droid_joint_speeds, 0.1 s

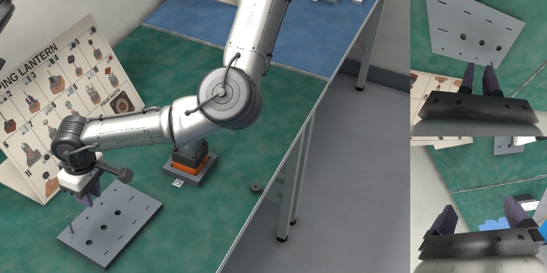R joints 47 16 -37 86 41 -115 38, 576 -150 359, 0 0 -100, 0 100 0, 94. L joints 50 10 -91 74 54 -73 -18, 453 -11 115, -1 0 -100, 100 3 -1, 20. Torso joints 586. Base. Camera 1008 584 1046, -63 -34 -70, -47 88 -1

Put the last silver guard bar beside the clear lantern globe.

[0.01, -0.01, 0.00, -0.01, 0.00, 0.01, 0.00, 0.00, -0.04, -0.27, 0.26, -0.62, 0.00, 0.02, 0.54, 0.78, 0.000, 0.000, 0.000, 0.00]
